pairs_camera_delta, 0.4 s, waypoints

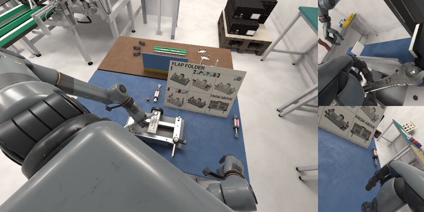R 275 269 557, 1 53 85, 65 -65 40, 12, tips 17 27 124, 25 66 125, 6 44 74, -13 40 67. L -102 91 724, 18 44 88, -69 -58 43, 5, tips 17 -30 107, 25 -59 109, 6 -45 64, -14 -42 57. Base. Head 36 58. Camera 743, 0 -53 -85

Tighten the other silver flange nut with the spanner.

R: position x=+0 y=+0 z=+0 grip=-1 thumb thumb_x=+0 thumb_y=+0 thumb_z=+0 index index_x=+0 index_y=+0 index_z=-1 middle middle_x=+0 middle_y=+0 middle_z=-1 ring ring_x=+0 ring_y=+0 ring_z=-1 | L: position x=+10 y=+24 z=-15 rotation rx=+0.1 ry=+10.3 rz=+16.3 grip=-5 thumb thumb_x=+1 thumb_y=-5 thumb_z=-1 index index_x=+0 index_y=+6 index_z=-4 middle middle_x=+0 middle_y=+0 middle_z=+0 ring ring_x=+0 ring_y=-1 ring_z=+0 | base forward=+0 left=+0 turn_left=+0.0
